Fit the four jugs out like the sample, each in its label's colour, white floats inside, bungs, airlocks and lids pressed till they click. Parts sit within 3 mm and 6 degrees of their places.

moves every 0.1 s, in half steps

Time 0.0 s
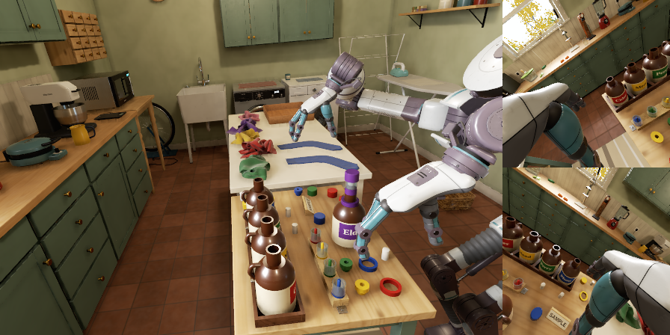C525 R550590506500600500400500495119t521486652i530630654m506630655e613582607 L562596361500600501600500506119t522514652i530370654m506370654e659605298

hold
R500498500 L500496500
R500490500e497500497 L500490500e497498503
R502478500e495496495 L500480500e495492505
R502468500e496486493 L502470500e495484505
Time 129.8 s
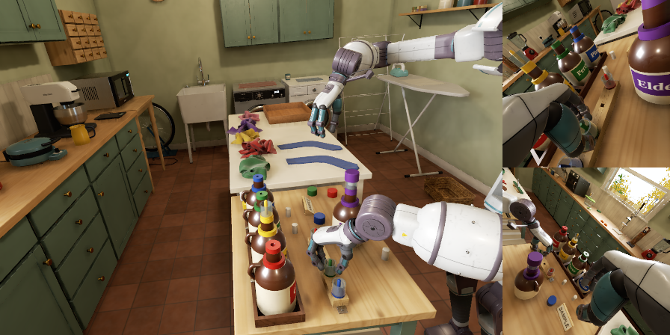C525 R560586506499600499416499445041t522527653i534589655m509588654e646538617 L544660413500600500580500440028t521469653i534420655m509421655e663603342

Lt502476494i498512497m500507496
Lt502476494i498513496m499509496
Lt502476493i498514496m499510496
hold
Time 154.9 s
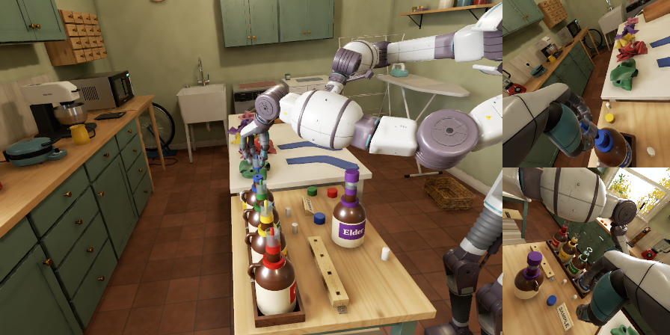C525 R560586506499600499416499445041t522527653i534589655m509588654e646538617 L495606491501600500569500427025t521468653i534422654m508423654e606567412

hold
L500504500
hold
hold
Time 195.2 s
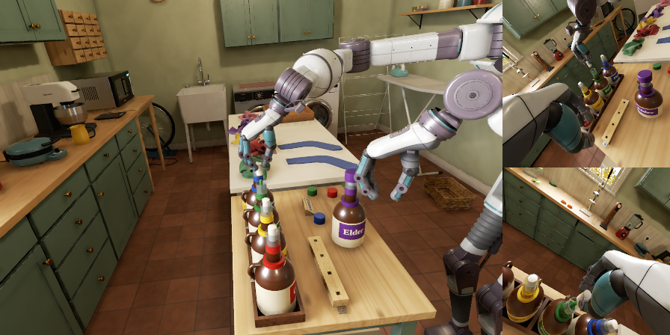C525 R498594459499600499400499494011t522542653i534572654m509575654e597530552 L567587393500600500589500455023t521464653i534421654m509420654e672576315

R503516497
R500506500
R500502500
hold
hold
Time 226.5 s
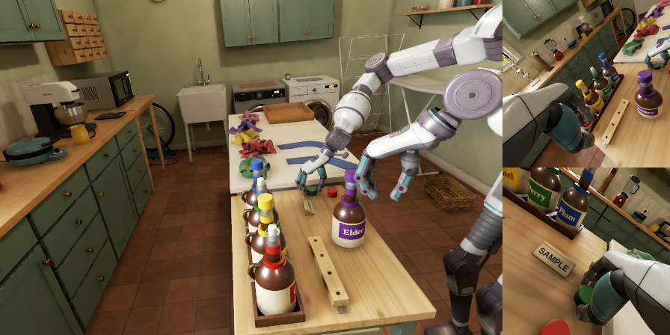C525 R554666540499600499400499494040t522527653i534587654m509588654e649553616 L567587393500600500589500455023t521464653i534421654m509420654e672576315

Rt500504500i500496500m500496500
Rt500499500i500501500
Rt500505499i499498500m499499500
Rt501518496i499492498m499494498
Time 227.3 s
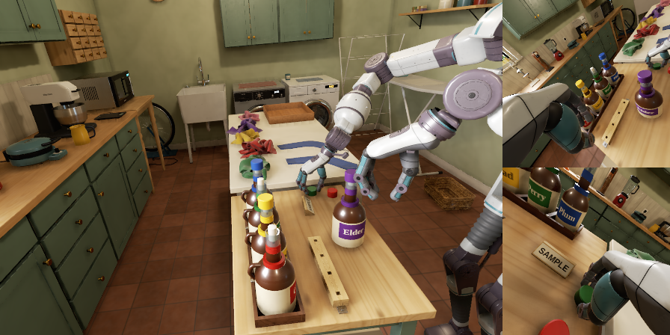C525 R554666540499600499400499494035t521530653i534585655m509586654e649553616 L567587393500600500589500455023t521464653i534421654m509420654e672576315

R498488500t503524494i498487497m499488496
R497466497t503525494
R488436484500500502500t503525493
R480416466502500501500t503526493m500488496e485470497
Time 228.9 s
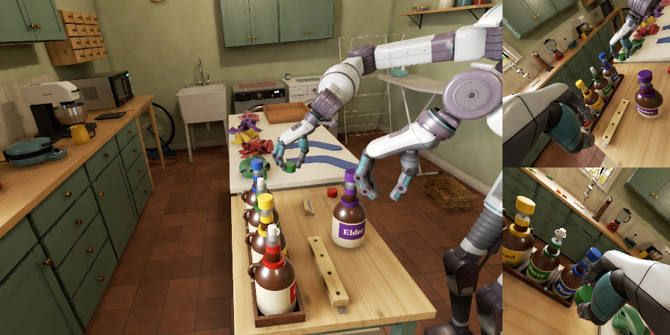C525 R523611494490599505401491494034t521530653i534585654m509586654e615538588 L567587393500600500589500455023t521464653i534421654m509420654e672576315

R445440414501500506500e446480424
R445442414501500506500e447480422
R445446412503500505500e448482418
R442448411e451482411
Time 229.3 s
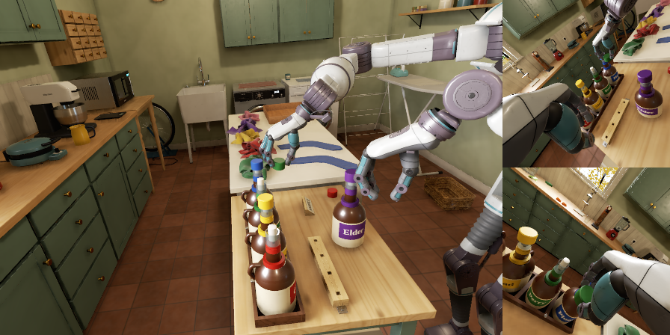C525 R513601479488599506401488494034t521530653i534585654m509586654e607535575 L567588393501600500589500455023t521464653i534421654m509420654e672577315

R442456411501500504500e456484407
R443468413501500506500e460488407
R454488426e469498419
R467512448
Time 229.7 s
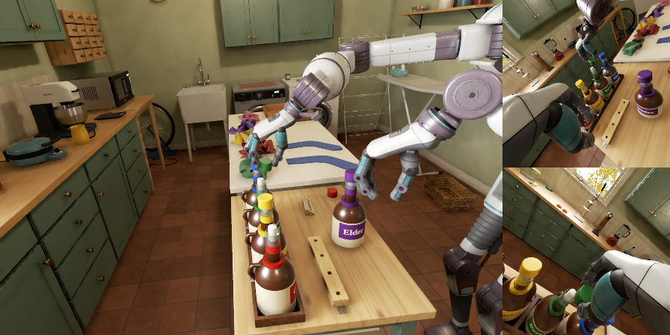C525 R502594462486599507401486494034t521530653i534585654m509586654e598532557 L567588393501600500589500455023t521464653i534421654m509420654e672576315

R481518472500500502500
R491520490
R498512499
R500506502
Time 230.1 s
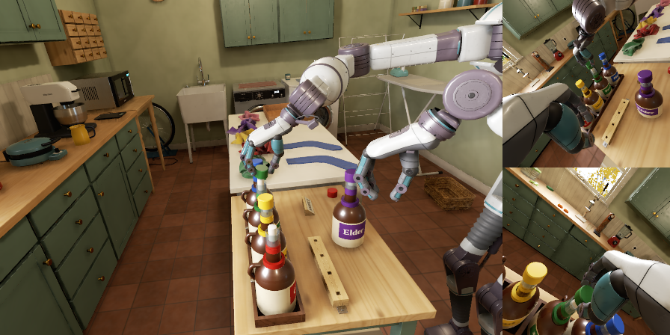C525 R499597458486599508401486494034t521530653i534585654m509586654e597534552 L567587393500600500589500455023t521464653i534421654m509420654e672576315

R500502500
R500502500500500502500
hold
hold
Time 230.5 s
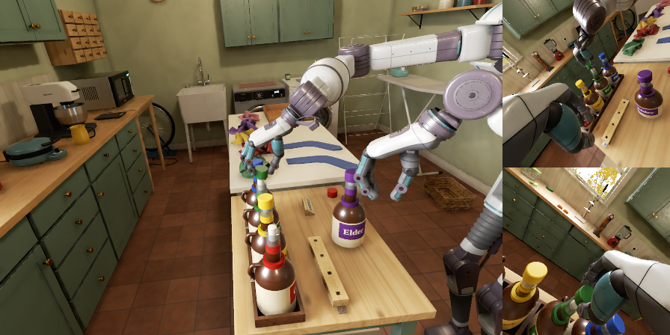C525 R499598458484598508401485494034t521530653i534585654m509586654e597535552 L567587393500600500589500455023t521464653i534421654m509420654e672576315

hold
hold
R500510500
R500520498502500500500
R501530498
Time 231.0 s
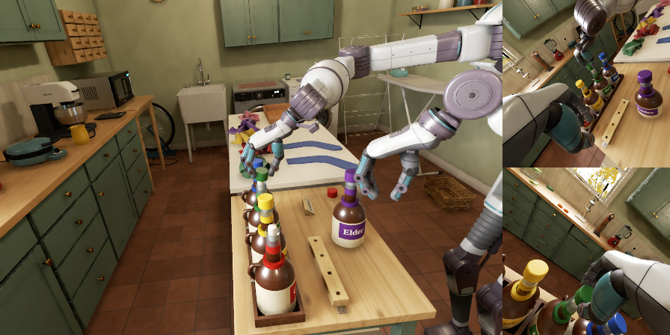C525 R499600458485598509401485494034t521530653i534585654m509586654e597536552 L567587393500600500589500455023t521464653i534421654m509420654e672576315

R501528498
R500522500
R498514500
R497506503
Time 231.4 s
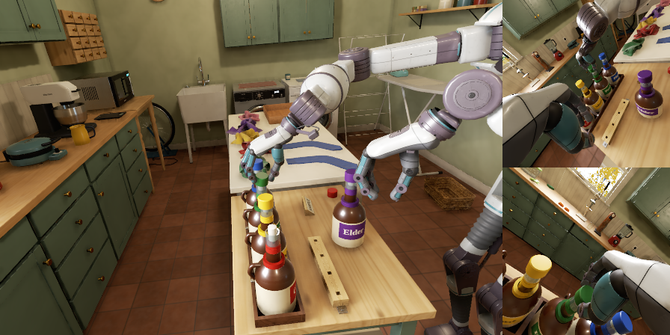C525 R499604458485598509401485493034t521530653i534585654m509586654e597538551 L567587393500600500589500455023t521464653i534421654m509420654e672576315

R495504503498500499500e500494500
R493502504494500491500
R493502504490500484500
R493504504487500480500
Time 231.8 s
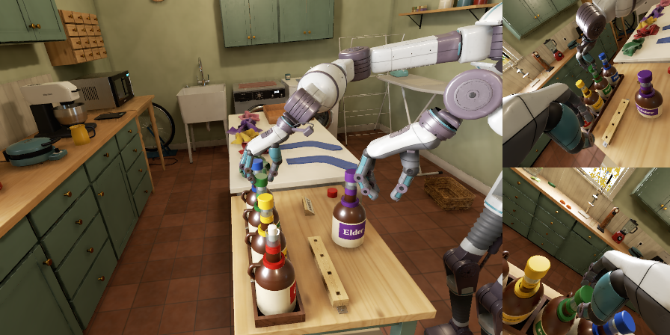C525 R498605459492600504400492494034t521530653i534584654m509586654e597537551 L567587393500600500589500455023t521464653i534421654m509420654e672576315

R493504506487500480500
hold
hold
R500500500500500500500
hold
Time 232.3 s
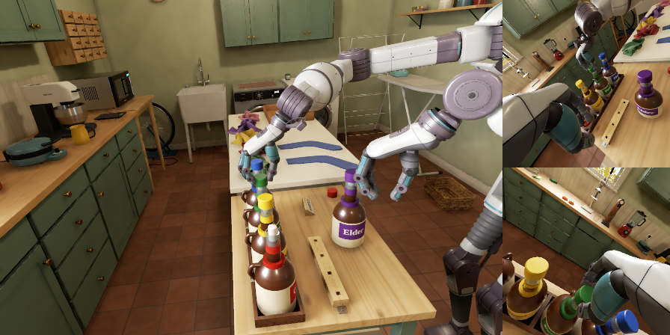C525 R498605459499600499400499494034t521530653i534584654m509586654e597538551 L567587393500600500589500455023t521464653i534421654m509420654e672576315

hold
R500514500
R500524500
R500534500
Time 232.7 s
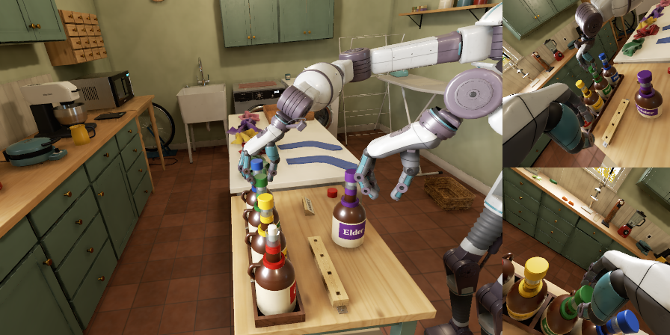C525 R498605459498600499400498494034t521530653i533584654m508585654e597539551 L568587393500600500589500455023t521464653i534421654m509420654e672576315

R500542500
R500542500
hold
hold
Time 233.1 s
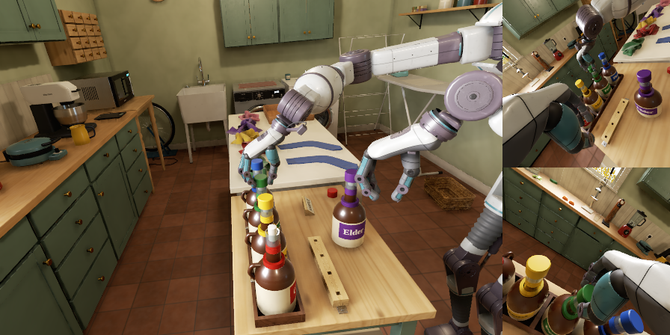C525 R498608458498600499400498494033t522531653i534582653m508585653e597540550 L568588393501600500589500455023t521464653i534421654m509420654e672577315

hold
hold
R499514502
R499506502
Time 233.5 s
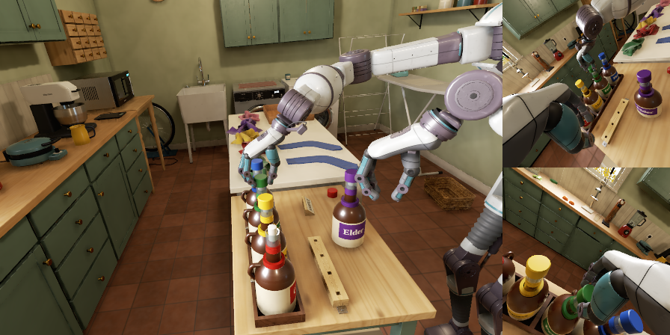C525 R498607458498600499400498494033t522531653i534583653m508585653e597540550 L568588393501600500589500455023t521464653i534421654m509420654e672577315

R500500502
R500496502e498490500
hold
hold
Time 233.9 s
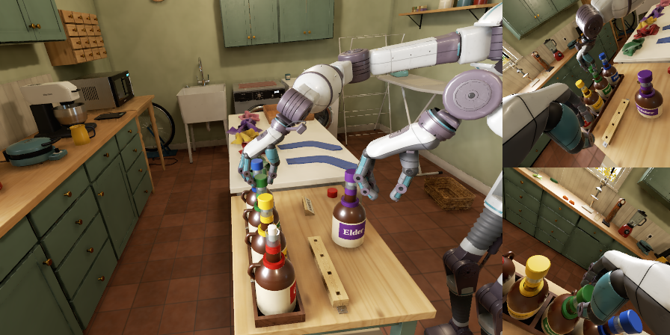C525 R498607458499600500400499494033t522531653i534583654m508586653e597539550 L567587393500600500589500455023t521464653i534421654m509420654e672577315

hold
hold
hold
R500500500t501516496i499493498m500493498 L513490501
R500502500t500501500i500499500m500499500 L529480502
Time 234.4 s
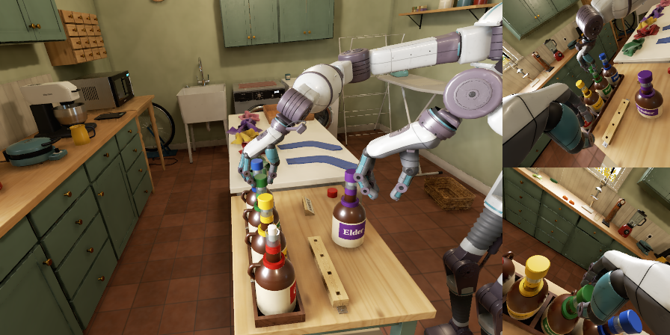C525 R498607458499600499400499494033t522530653i534583654m508586654e597539550 L568586393500600500589500455023t521464653i534421654m509420654e672576315

Rt500499500i500501500m500501500 L558476503
L583486505
R502504501t500501500i500501500m500501500 L594500507
R502500501t500500499i500501500m500502500 L588512506
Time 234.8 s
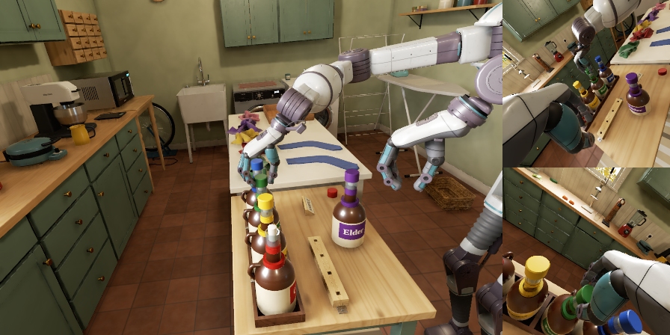C525 R498607458499600499400499494038t523528653i534585654m508587654e597539550 L582583394500600500590500455023t521464653i534421654m509420654e682572309

R500478500t500496499i500505500m500505500 L564520504
R500454502t499491499i499511500m500510500 L540520503
R508438508t499491500i499513500m501510500 L519518502
R521440520500498498500i500507501m501506501e506466534 L506514501
